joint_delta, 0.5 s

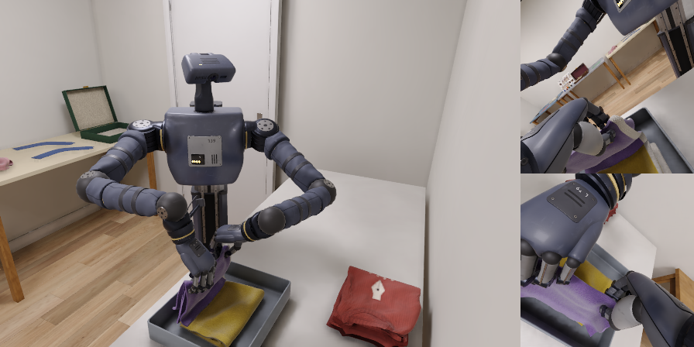R joints 77 17 -78 76 77 -74 -2, 584 -7 151, -14 -23 -96, 50 82 -27, 4, tips 16 41 122, 20 61 125, 4 60 125, -12 55 122, -28 56 110. L joints 60 34 -62 86 115 -83 -75, 464 66 150, -13 -23 -96, 48 84 -27, 4, tips 18 -43 122, 21 -63 126, 4 -61 126, -13 -57 123, -27 -56 109. Torso joints 711. Base. Camera 1320 73 742, -93 10 -36, 10 99 2

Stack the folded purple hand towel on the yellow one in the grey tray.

R490432485399488515468496t503523489i500483494m500492497r500499500l500500500 L483507494434521488422496t501478490i499520493m501509496r500503499l500500500 B500500500
